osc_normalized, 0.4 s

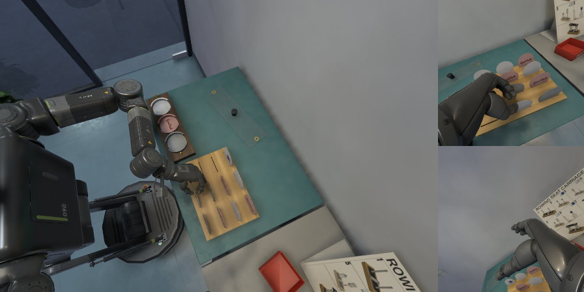R 462 -370 426, 41 90 -14, 91 -41 0, 96, tips 15 -12 123, 21 106 124, 4 106 125, -13 107 122, -28 104 102. L 431 -98 116, -6 -40 -91, -100 -1 7, 14, tips 15 -33 124, 23 -62 125, 7 -62 125, -10 -40 66, -21 -39 59. Base. Camera 472 -249 840, 13 36 -92, 93 -37 -1

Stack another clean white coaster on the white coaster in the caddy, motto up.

[0.000, 0.000, 0.000, 0.000, 0.000, 0.000, -1.00, 0.000, 0.000, 0.000, 0.000, 0.000, 0.000, 0.000, 0.000, 0.000, 0.000, 0.000, 0.000, 0.000, 0.000, 0.000, -0.001, -0.033, -0.074, 0.000, 0.000, 0.000, 0.72, 0.000, -0.006, 0.000, 0.000, 0.007, 0.000, 0.001, 0.008, -0.005, 0.000, 0.000, 0.000, 0.000, 0.000, 0.000, 0.000, 0.000, 0.000]
